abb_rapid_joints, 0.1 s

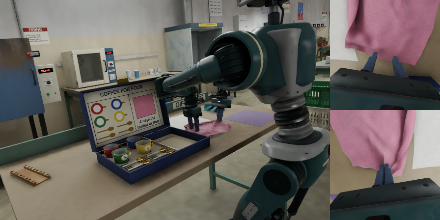R joints 79 54 -105 93 -87 57 -54, 461 -251 26, 1 23 -97, 100 1 1, 2. L joints 73 6 -96 72 -101 74 -35, 470 -41 31, -2 -7 -100, -98 21 0, 44. Torso joints 421. Base. Camera -372 860 449, 74 -63 -24, -66 -75 -10
T_ROB_R: MoveAbsJ [78.9,53.8,-105.5,93.3,-87.4,57.3,-53.7], vmax, fine, tool0;
T_ROB_R: g_MoveTo 2.1;
T_ROB_L: MoveAbsJ [73.4,5.5,-95.7,71.6,-101.2,74.5,-34.6], vmax, fine, tool0;
T_ROB_L: g_MoveTo 43.5;
Set_torso [420.8];
Set_base [0.0,0.0,0.0];

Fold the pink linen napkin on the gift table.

T_ROB_R: MoveAbsJ [78.7,53.9,-105.3,93.3,-87.3,57.1,-54.1], vmax, fine, tool0;
T_ROB_R: g_MoveTo 0.0;
T_ROB_L: MoveAbsJ [72.6,5.1,-96.1,70.4,-101.4,73.6,-36.1], vmax, fine, tool0;
Set_base [0.2,0.0,0.0];
